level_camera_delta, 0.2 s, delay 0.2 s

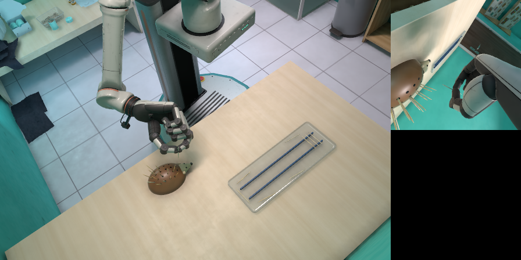R -141 820 463, 37 9 -93, 92 13 38, 0, tips 25 58 155, 27 73 156, 9 62 101, -14 58 89, -31 57 80. Base. Camera 954, -9 83 55, 99 11 0

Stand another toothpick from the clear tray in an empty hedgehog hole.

R503500501500500500501t500504498i500498499m500500500r500500499l501500501 B500500500
